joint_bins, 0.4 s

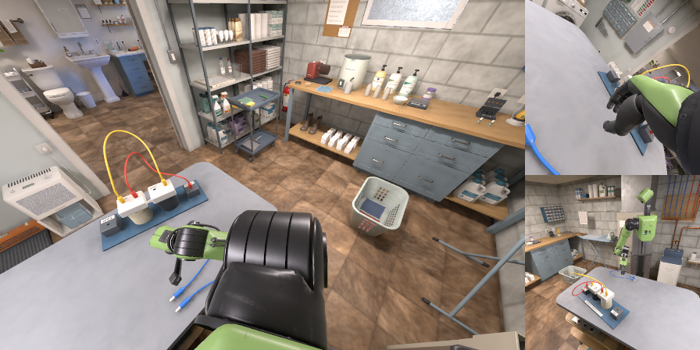R joints -13 23 138 -77 16, 416 -260 122, 20 -20 -96, 98 -6 21, 25, tips 15 27 124, 24 66 125, 6 67 125, -10 40 66. Torso joints 817. Base. Head -77 44. Camera 67 -81 696, 16 -70 -70, -98 -22 0

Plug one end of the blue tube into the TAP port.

127 129 128 129 130 67 128 128 128 128 128 128 128 128 128 128 128 128 128 128 128 146 128 128
